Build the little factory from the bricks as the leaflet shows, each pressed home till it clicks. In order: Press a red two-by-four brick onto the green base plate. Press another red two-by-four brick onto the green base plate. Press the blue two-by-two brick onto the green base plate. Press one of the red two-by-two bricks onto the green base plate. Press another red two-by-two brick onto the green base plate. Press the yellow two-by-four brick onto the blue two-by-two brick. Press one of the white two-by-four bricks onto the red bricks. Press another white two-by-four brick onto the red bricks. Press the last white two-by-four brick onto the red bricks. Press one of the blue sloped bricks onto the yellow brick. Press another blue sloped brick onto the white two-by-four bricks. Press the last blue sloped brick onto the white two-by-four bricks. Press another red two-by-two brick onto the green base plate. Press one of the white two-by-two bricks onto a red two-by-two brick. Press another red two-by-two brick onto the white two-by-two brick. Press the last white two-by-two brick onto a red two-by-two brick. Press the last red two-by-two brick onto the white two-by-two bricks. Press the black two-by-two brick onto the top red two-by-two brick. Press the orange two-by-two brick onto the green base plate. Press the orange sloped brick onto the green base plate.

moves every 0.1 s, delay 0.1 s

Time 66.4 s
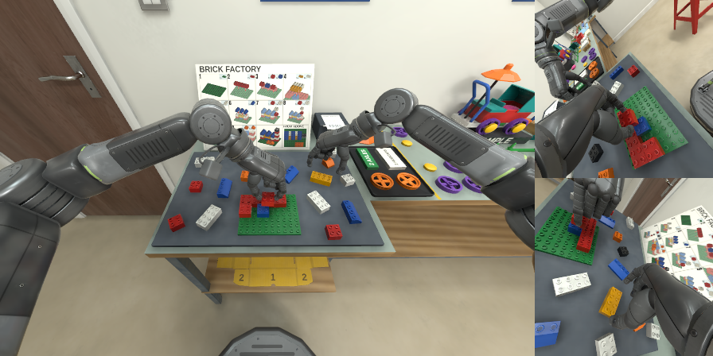C546 R542591348500600500407500537048t515503624i515589625m506544574r490541566l479539560e610558280 L503589318499600500400499502015t515473624i515432625m507456563r490459557l478459551e406557292 E500534

L515505496r500498499
L504507498501499499500
L499508499
L499506499
hold
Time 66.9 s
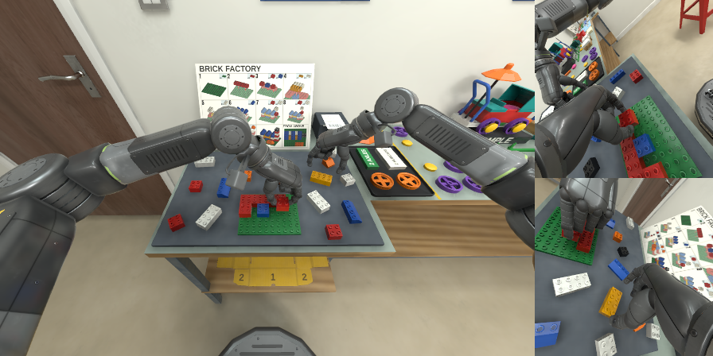C546 R542591348500600500407500537048t515503624i515589625m506544574r490541566l479539560e610558280 L509593317500600500400500499015t515473624i515432625m507455563r490457556l478458551e412557295 E500534

hold
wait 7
R498499499 L498499499
hold
L498499499
hold
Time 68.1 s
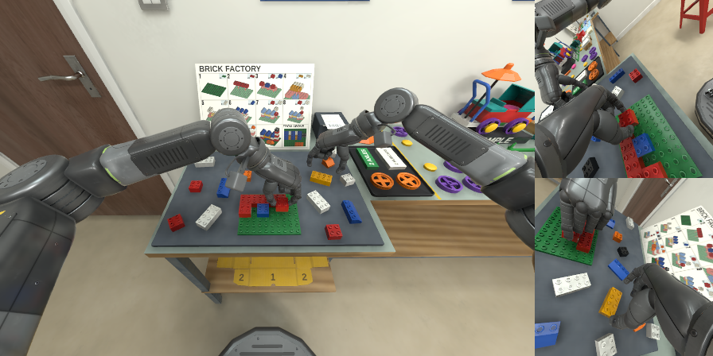C546 R542591348500600500407500537048t515503624i515589625m506544574r490541566l479539560e610558280 L509593317500600500400500499015t515473624i515432625m507455563r490457556l478458551e412557295 E500534

R499498499
hold
L499502499500499500500
L498506499500498500500
L498510499
L499513500
L499512500
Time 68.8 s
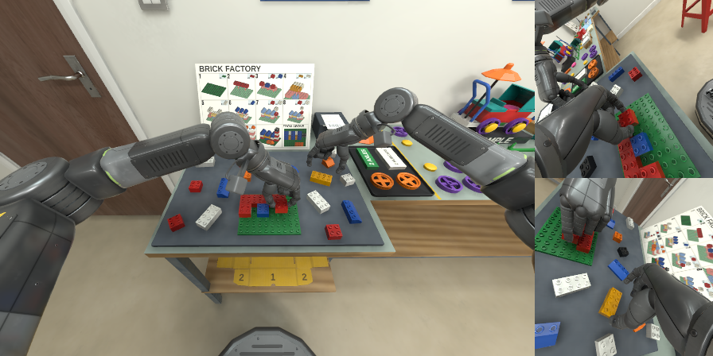C546 R542591348500600500407500537048t515503624i515589625m506544574r490541566l479539560e610558280 L508595317500600500400500497015t515473624i515432625m507455563r490457556l478458551e411559294 E500534

L499510500
L499505499
hold
L499502499
hold
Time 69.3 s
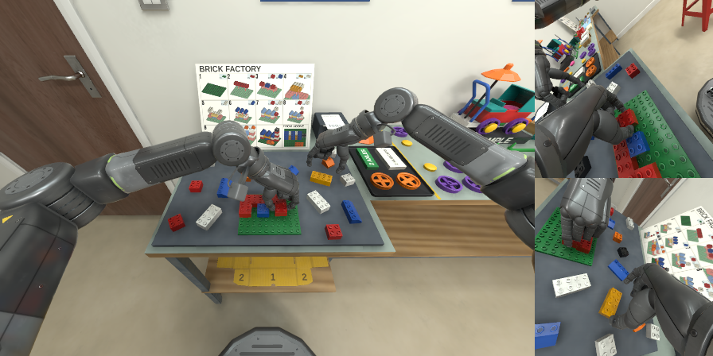C546 R542591348500600500407500537048t515503624i515589625m506544574r490541566l479539560e610558281 L508599317500600500400500497015t515474624i515432625m507455563r490457556l478458551e411561294 E500534

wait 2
L500501499500499500500t502479493i503521493r500500501
L501500499t503471489i504528489
L501500498i504529489
Lt503470489i505529489r500500499
L500500499
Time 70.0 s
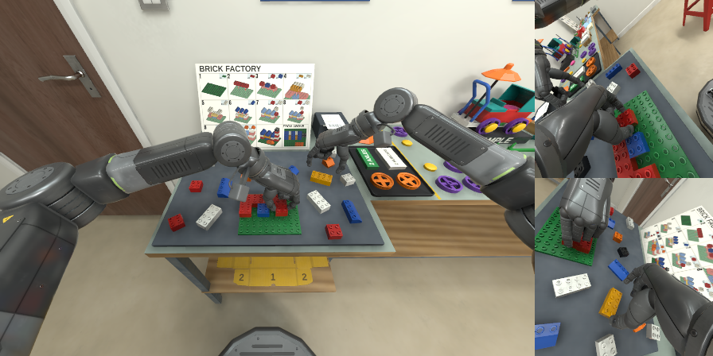C546 R542591348500600500407500537048t515503624i515589625m506544574r490541566l479539560e610558281 L509599317500600500400500497014t515473624i515433625m507455563r490457557l478458551e411561294 E500534

L499500499
L498501499
L498503498500500500500
L498505498
R499499499 L498507498t502470489i498530488
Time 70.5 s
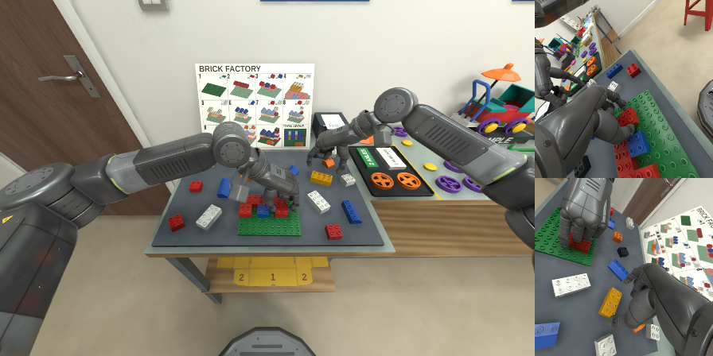C546 R542591348500600500407500537048t515503624i515589625m506544574r490541566l479539560e610558281 L509599317501600501400501496014t517473624i522433625m507455563r490457556l478458551e411561294 E500534

L498509498
L498510499
hold
hold
Lt505471489i504529489
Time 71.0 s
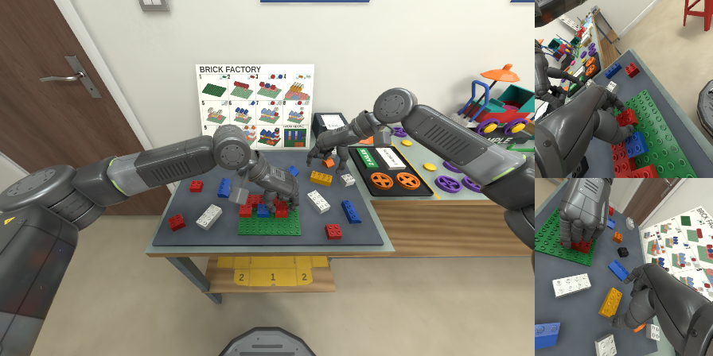C546 R542591348500600500407500537048t515503624i515589625m506544574r490541566l479539560e610558281 L509601317501600501400501496014t515473624i516433625m507455563r490457556l478458551e411562295 E500534

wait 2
R501508500e502501498 L498504501
R502518500e503505497 L498501501t504478493i503522493
R502523499 L499500501t501492498i500508498
R500520499 L500499501t500501500i499500500
R499513499 L500498500t500501500i500499500
